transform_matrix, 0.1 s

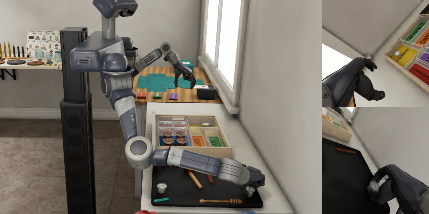R 584 -371 809, 24 24 -94, 67 66 34, 30, tips 15 24 124, 24 69 125, 6 69 126, -10 40 66, -22 39 59. L 397 420 983, 0 0 -100, -97 26 0, 70, tips 15 -4 124, 24 -89 126, 6 -89 125, -10 -40 66, -21 -39 60. Base. Camera 211 -1525 1531, 3 94 -33, 100 -2 2
right matrix: -0.706 0.665 0.244 0.584 0.709 0.663 0.242 -0.371 -0.001 0.344 -0.939 0.809; gripper: 0.030; thumb: 0.015 0.024 0.124; index: 0.024 0.069 0.125; middle: 0.006 0.069 0.126; ring: -0.010 0.040 0.066; little: -0.022 0.039 0.059
left matrix: -0.258 -0.966 0.001 0.397 -0.966 0.258 0.000 0.420 0.000 -0.001 -1.000 0.983; gripper: 0.070; thumb: 0.015 -0.004 0.124; index: 0.024 -0.089 0.126; middle: 0.006 -0.089 0.125; ring: -0.010 -0.040 0.066; little: -0.021 -0.039 0.060
base: 0.000 0.000 0.000

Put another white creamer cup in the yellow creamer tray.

right matrix: -0.705 0.665 0.245 0.585 0.709 0.662 0.243 -0.370 -0.001 0.346 -0.938 0.808; gripper: 0.026; thumb: 0.015 0.023 0.124; index: 0.024 0.069 0.124; middle: 0.006 0.068 0.126; ring: -0.010 0.040 0.065
left matrix: -0.258 -0.966 0.001 0.397 -0.966 0.258 -0.001 0.420 0.001 -0.001 -1.000 0.983; gripper: 0.071; middle: 0.006 -0.090 0.125
